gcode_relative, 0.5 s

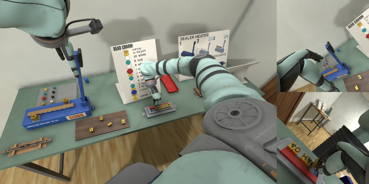R 351 -387 67, -18 4 -98, -93 32 19, 9, tips 13 24 105, 13 53 106, 6 38 53. L 435 -75 426, 0 0 -100, -100 0 0, 81, tips 13 10 103, 18 -89 104, 3 -90 105. Base. Camera 81 -49 661, 51 -40 -76, -59 -81 3

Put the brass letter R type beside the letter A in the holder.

T1 G91 G1 X-0.4 Y-0.9 Z-10.0 A1.4 B-0.3 C0.8 S0.0
